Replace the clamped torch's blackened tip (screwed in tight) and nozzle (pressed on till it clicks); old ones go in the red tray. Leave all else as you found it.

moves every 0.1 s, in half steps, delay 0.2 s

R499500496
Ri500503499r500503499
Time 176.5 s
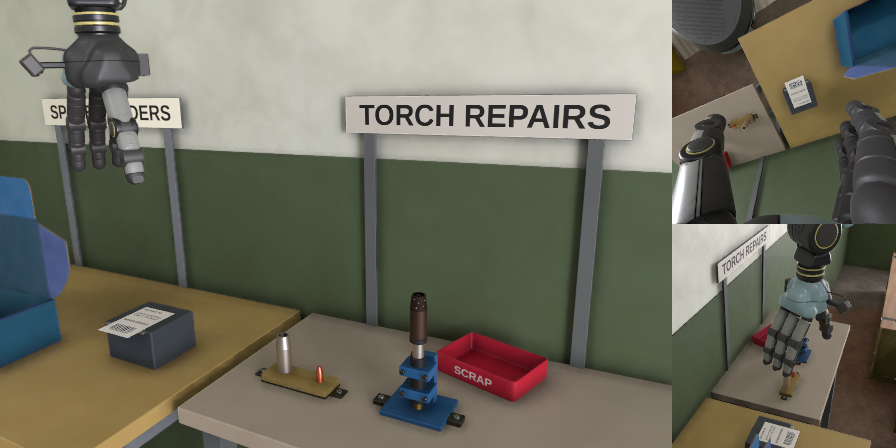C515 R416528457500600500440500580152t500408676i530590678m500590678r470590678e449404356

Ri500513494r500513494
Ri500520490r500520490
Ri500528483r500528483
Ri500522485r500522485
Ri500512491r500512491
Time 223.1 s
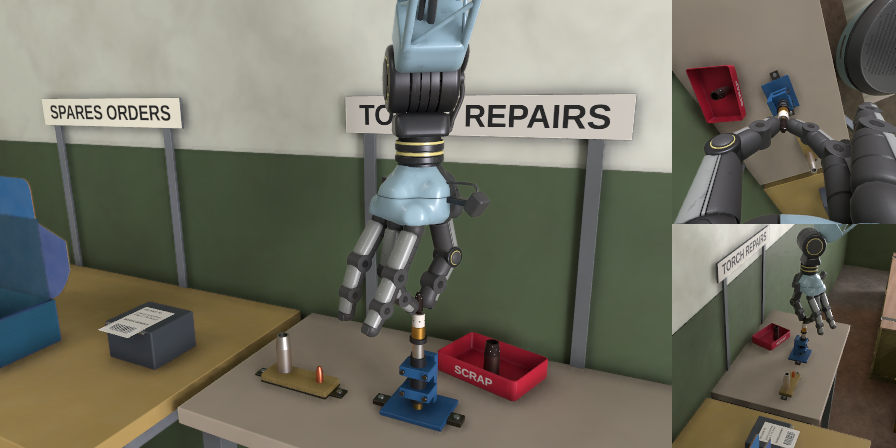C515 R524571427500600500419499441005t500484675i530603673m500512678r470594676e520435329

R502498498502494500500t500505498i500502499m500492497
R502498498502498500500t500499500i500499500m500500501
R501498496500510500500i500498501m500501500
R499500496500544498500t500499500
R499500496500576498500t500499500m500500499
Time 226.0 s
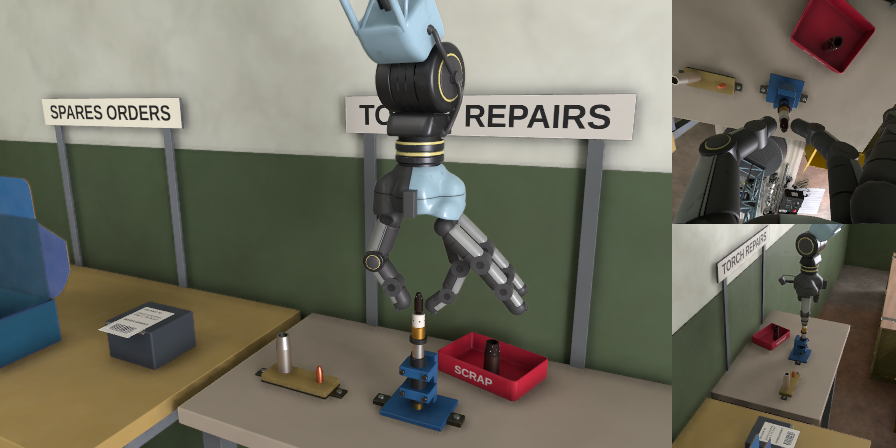C515 R524571427500600500582500443018t500478676i530625657m500519678r470625657e471417364

R500502498500606500500
R498502498500604498500
R499502496500604500500t500503500m500498500
R499500496500604500500t500504500m500496500
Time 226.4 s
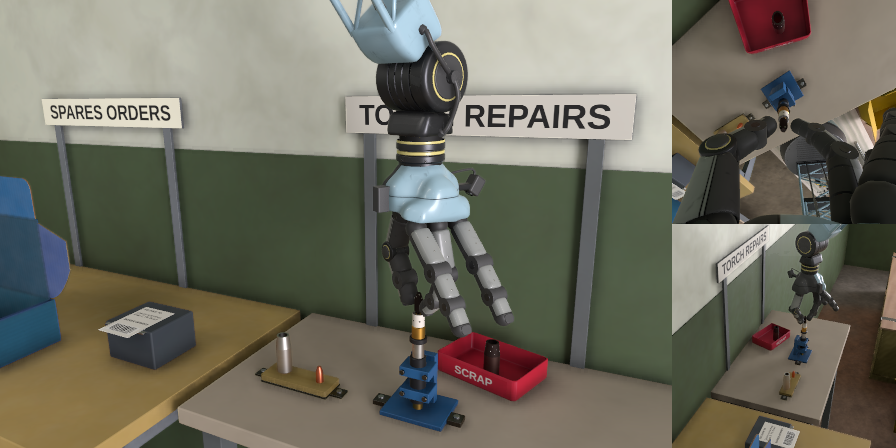C515 R524571427500600500519500402018t500478676i530625657m500519678r470625657e462419370

R502500498500588500500t500504500
R500500498500554498500t500504500m500496500
Rt500504500m500496500
R501502496500500500500t500504500m500496500
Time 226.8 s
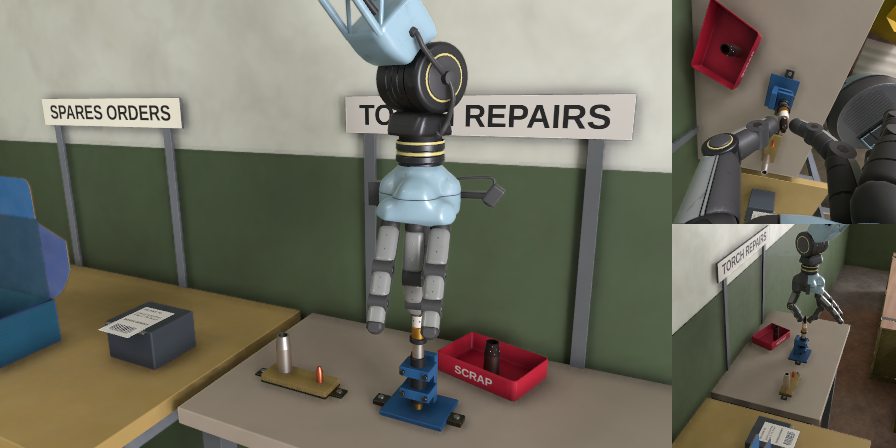C515 R524571428500600500460500408010t500482676i530625657m500516678r470625657e455421376

R501502496500478500500t500503499i500499501m500495498r500499501
R501502496500440500500t500508496i500493506m500487494r500494505e526504496
R499502496500410500500t500514494m500479490r500493506
R501500496500396502500t500514494i500492506m500479490r500492506
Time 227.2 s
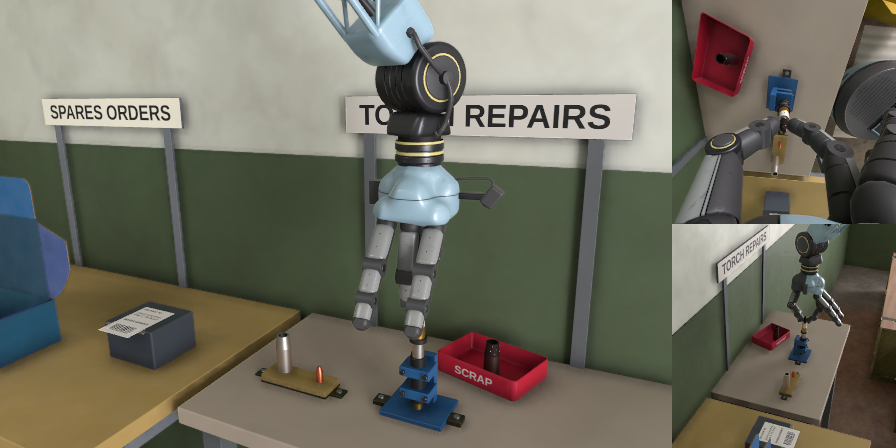C515 R524571427500600500468500405007t500483676i530624657m500514678r470624657e457420374

R499500496500394500500t500514494i500492506r500492506
R499500496500394500500i500492506r500492506
R499500496500396500500i500492505r500492505
R500500498500396502500i500492505r500492505
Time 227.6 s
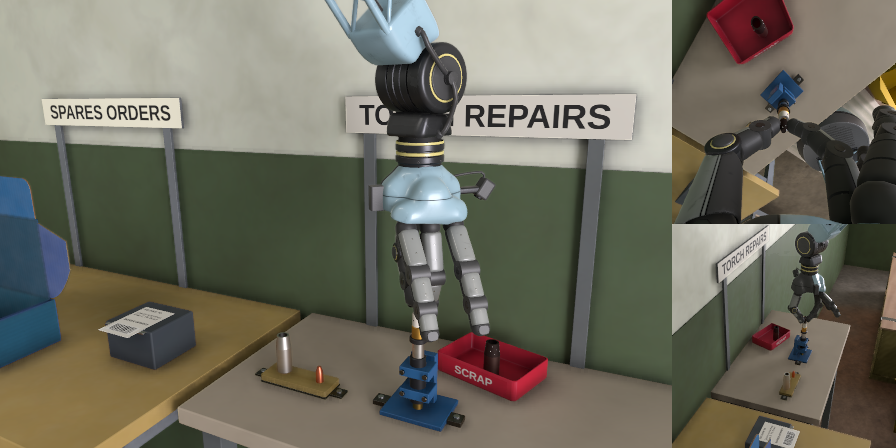C515 R524571427500600500540500409005t500484675i530614665m500513677r470614665e465418368

R499500496500396502500i500492505r500492505
R499500496500396502500i500492505r500492505
R499500496500396500500i500492505r500492505
R499500496500396500500i500494503r500492504e544512484
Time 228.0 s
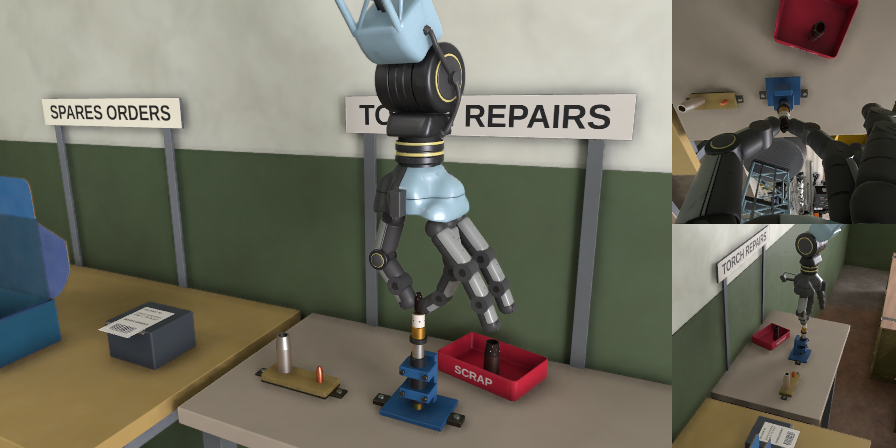C515 R524571427500600500595500470005t500484675i530603672m500513677r470604672e474417362

R499500496500396502500
R499500496500396502500
R499500496500396502500i500498501m500479490r500498501
R499500496500396502500
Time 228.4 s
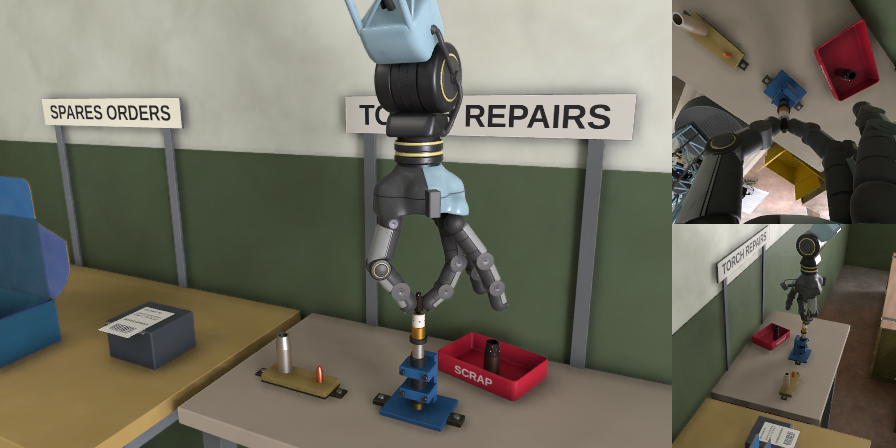C515 R524571427500600500594500534005t500485675i530597675m500513677r470596676e482417356

R499500496500394502500
R497502497500394500500
R497502497500396500500
R499500496498396502500
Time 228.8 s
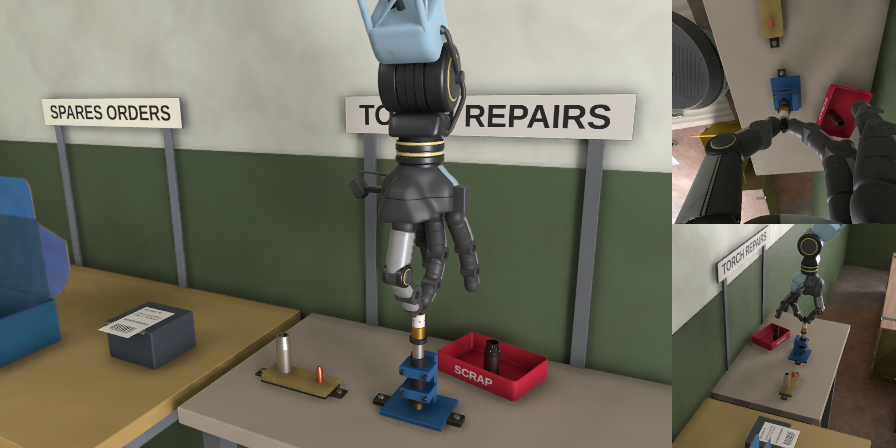C515 R524571428501600500535500593005t500485675i530596676m500513677r470595676e490419349

R499502496498396502500
R499502496500396502500
R499502496500396500500
R499502496500396500500e548534485
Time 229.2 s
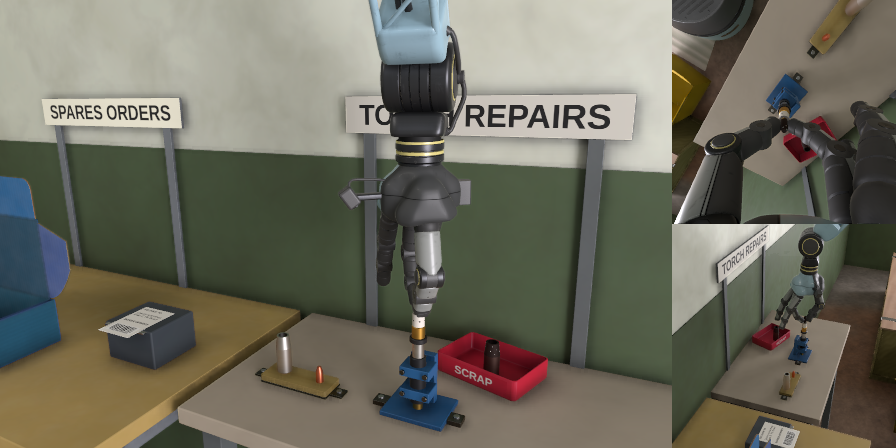C515 R524571428500600500471500596005t500485675i530596676m500513677r470595676e499422344

R499502496500398500500
R499502496500400502500
R499502496500400502500
R499502496500400500500
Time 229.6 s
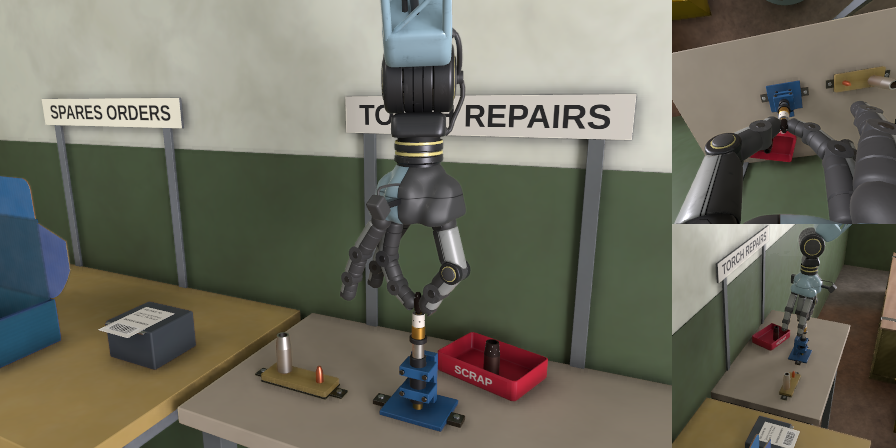C515 R524571428500600500414500551005t500485675i530596676m500513677r470595676e508426337

R499502496500402500500
R499502496500404500500
R499500496500418500500
R501498496500438500500
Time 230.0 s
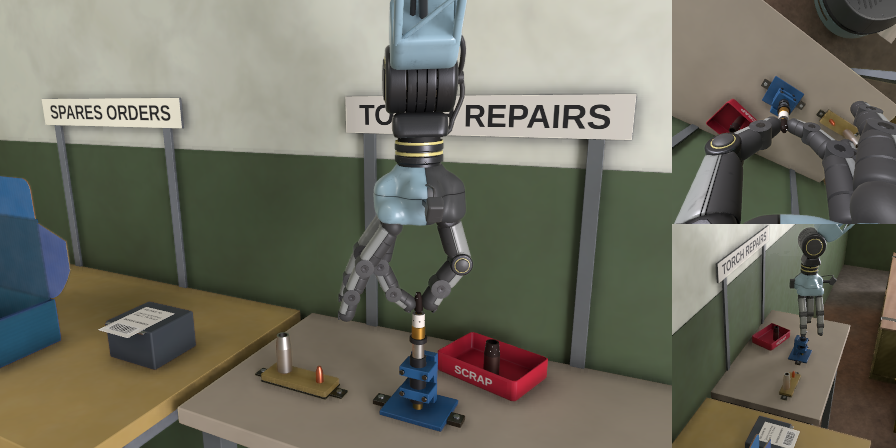C515 R524571428500600500402500482005t500485675i530596676m500513677r470595676e515431332

R500498498500460500500e520528508
R499498496500476500500
R499498496500488500500
hold
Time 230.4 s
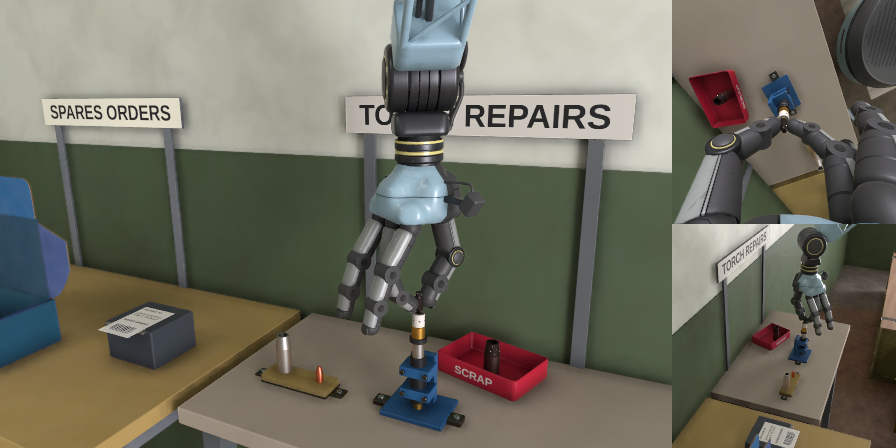C515 R524570428500600500417500444005t500485675i530596676m500513677r470595676e519435329

hold
R502500498
hold
R500496498500502500500
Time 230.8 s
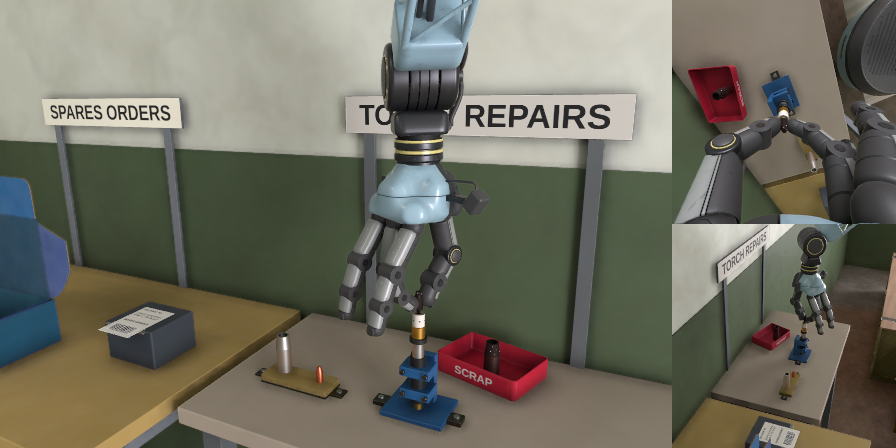C515 R524570427500600500419500441005t500485675i530596676m500513677r470595676e519435329

R499490496500506500500
R500480498500514500500
R502472498500520500500
R509460504500522500500
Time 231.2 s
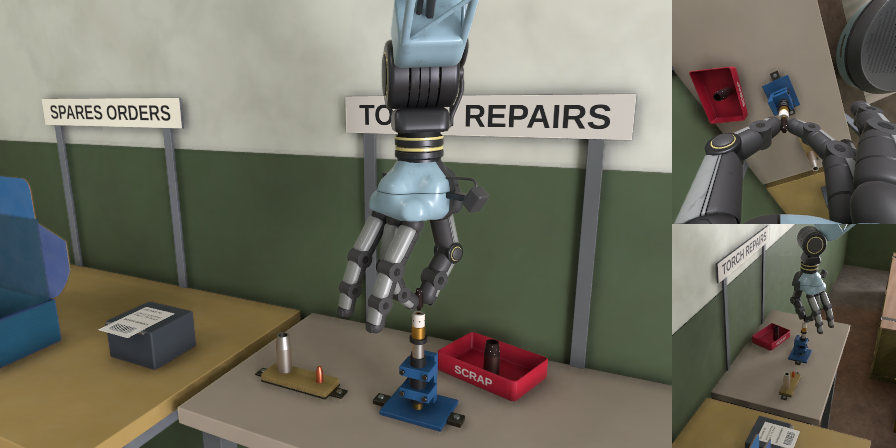C515 R524568427500600500416500445005t500485675i530596676m500513677r470595676e518433328

R520448514500522500500
R538450532502522500500
R557472553500524500500
R572502562500524500500
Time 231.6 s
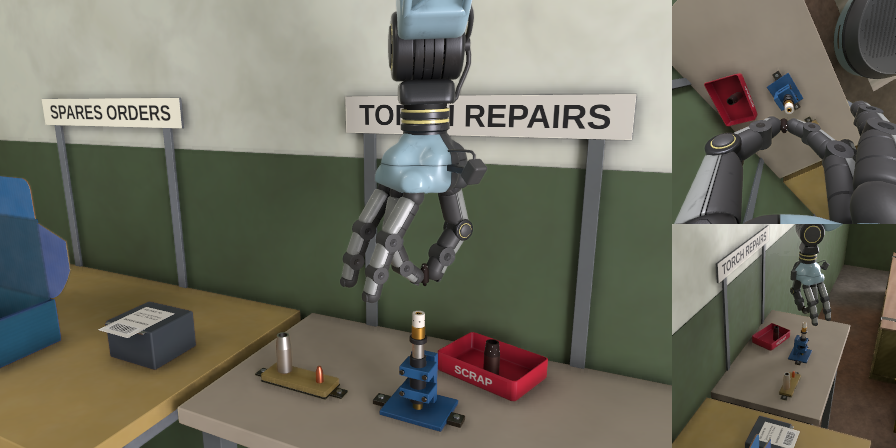C515 R528558431500600500409500459005t500485675i530596676m500513677r470595676e515430328

R572530565500522500500
R567552559502522500500
R559568552502524500500e524594577
R553582545502524498500
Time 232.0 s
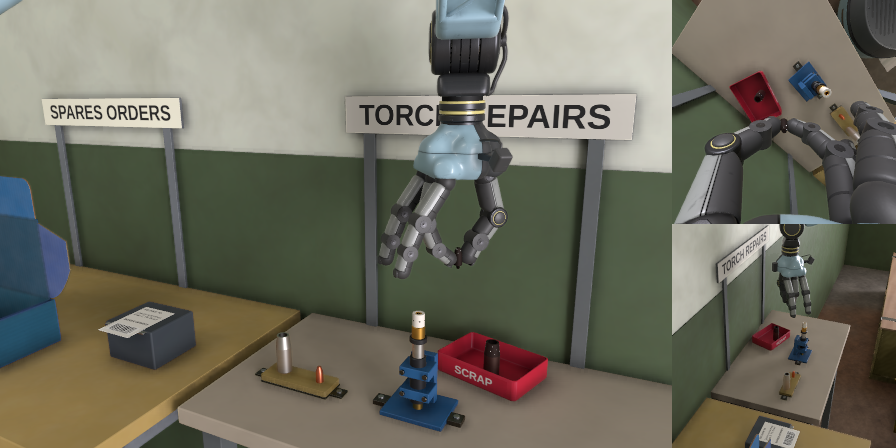C515 R542563444499600500403499475005t500485675i530596676m500513677r470595676e520442340

R543590537502522498500
R531592528502522498500
R520588516502522498500
R512576508502522498500
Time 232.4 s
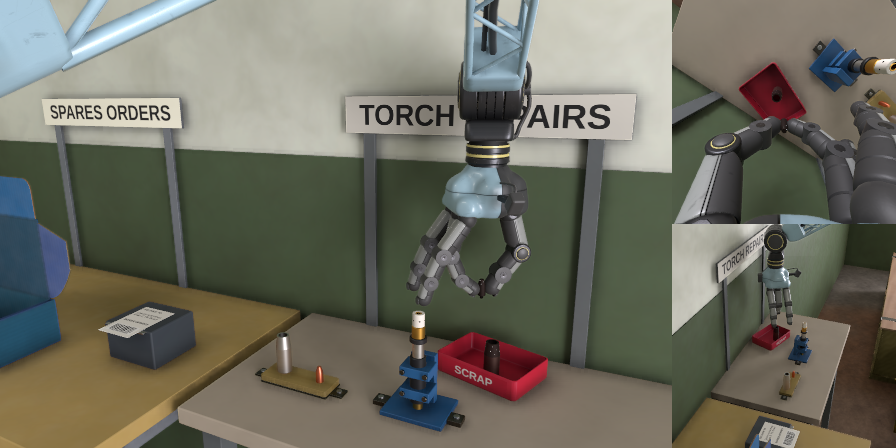C515 R552582454499600499400499494005t500485675i530596676m500513677r470595676e524458351

R504562501502522498500
R502546500502522498500
R502530498502518498500
R500516498502510498500
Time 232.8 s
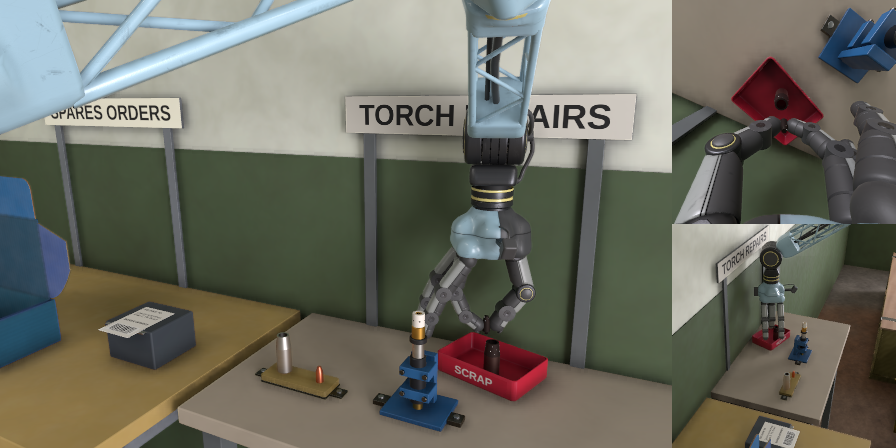C515 R554593454499600500400499508005t500485675i530596676m500513677r470595676e524466356

R499508496
hold
hold
R500510498
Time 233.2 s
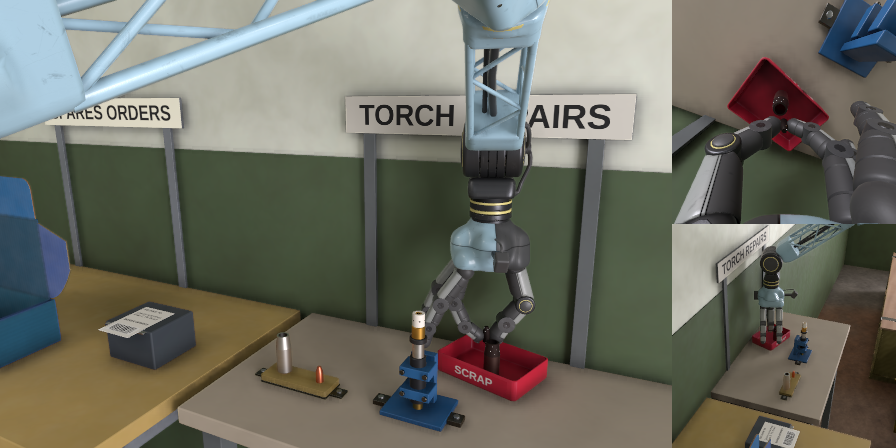C515 R554596454500600500401500513005t500485675i530596676m500513677r470595676e524466357

R500522498
R500532498
R502530498
R500528498e503540520
R499526496
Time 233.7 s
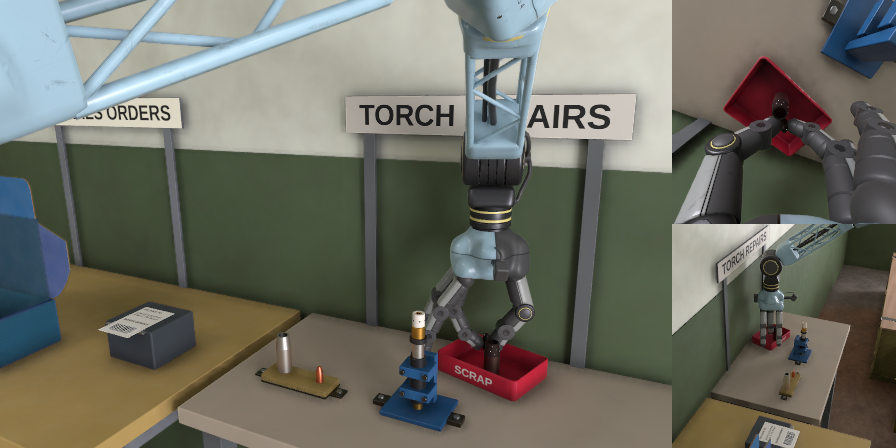C515 R554600455500600500401500512005t500485675i530596676m500513677r470595676e524470358

R499522496
R499514496
R500510498
R500508498
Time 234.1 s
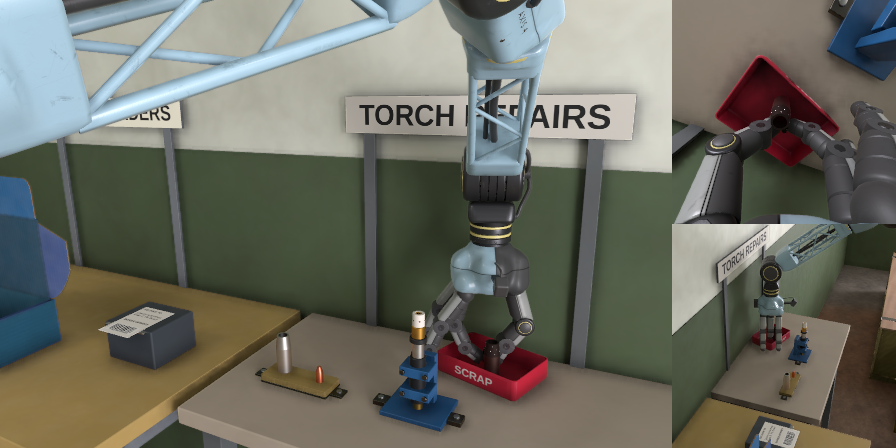C515 R554606455500600500401500512005t500485675i530596676m500513677r470595676e525473358

hold
hold
hold
Rt500510496m500484494
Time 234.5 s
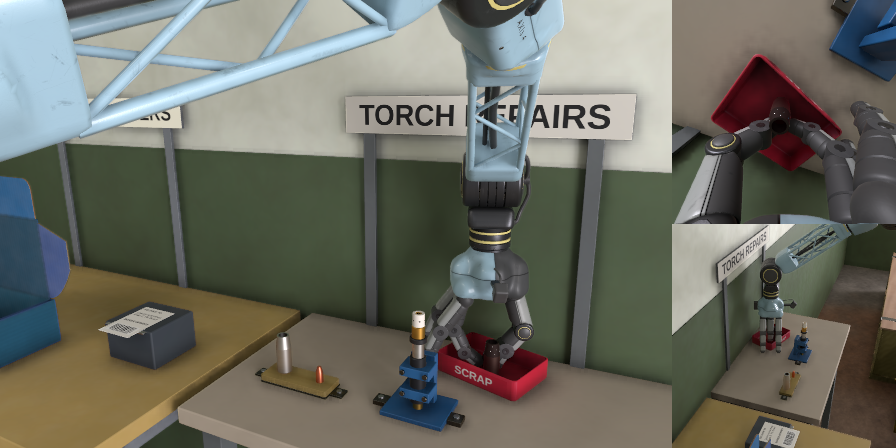C515 R554607455500600500401500512005t500485675i530596676m500513677r470595676e525474359

Rt500503499m500494498
Rt500499500m500501500
hold
Rt500499500
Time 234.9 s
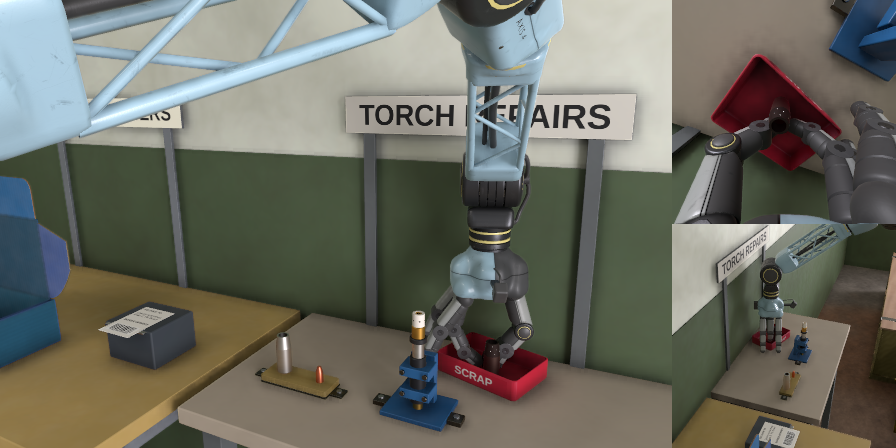C515 R554606455500600500401500512007t500484675i530596676m500514678r470595676e525474359

Rt500499500m500500499
Rt500497500m500502500
Rt500494500i500510495m500506500r500510495
Rt500493500i500517490m500506500r500517491
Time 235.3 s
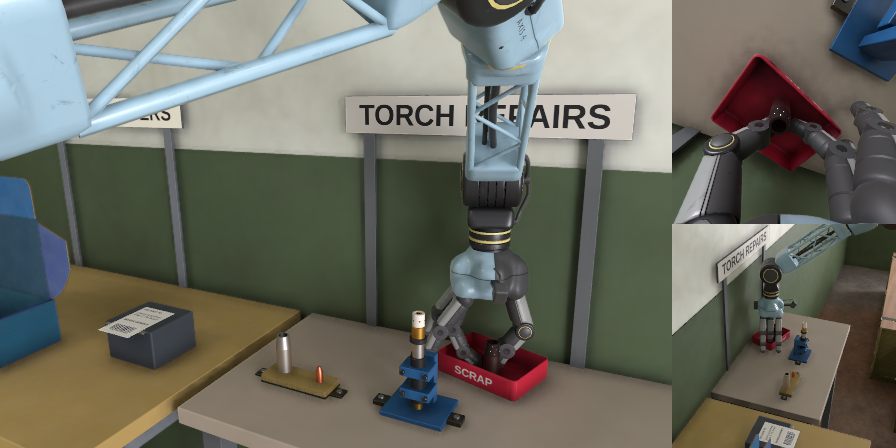C515 R554607455500600500401500512011t500482675i530596676m500516677r470595676e525474359

Rt500495500i500517490m500505500r500519489
Rt500498500i500515490r500516489
R500498498i500513490m500501501r500511491
R500494498t500497500i500510492m500503500r500510492
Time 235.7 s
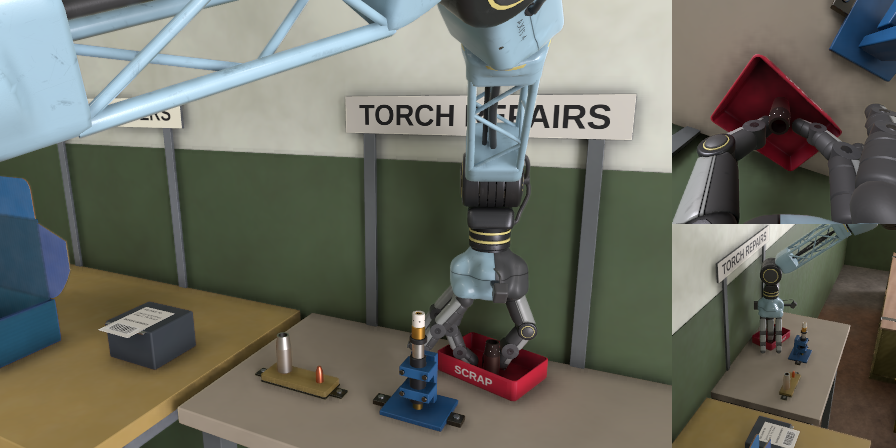C515 R554607455500600500401500512022t500476675i530614666m500522677r470614666e525474359

R499486496m500503500
R499474496i500503497
R499454496500496502500r500501499
R495436497500490502500i500501499
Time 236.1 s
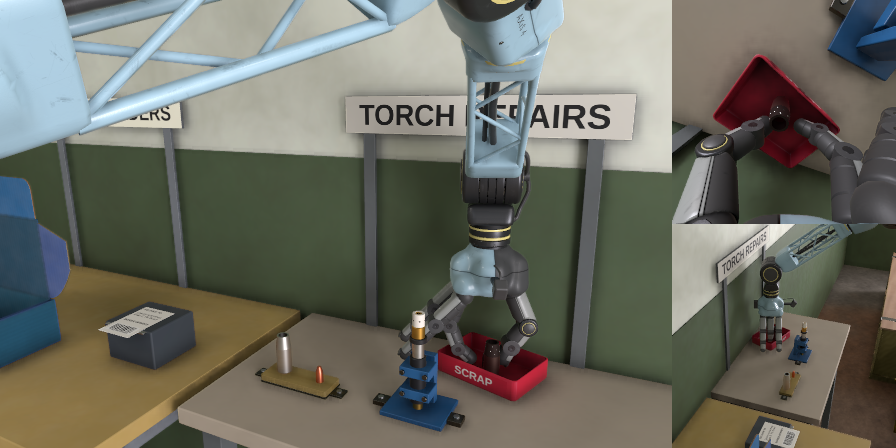C515 R554604455500600500401500512028t500474676i530624658m500524678r470624658e525472358

R480424494500482500500
R457422491500478500500r500502498
R436434488500476500500
R422450483500476500500
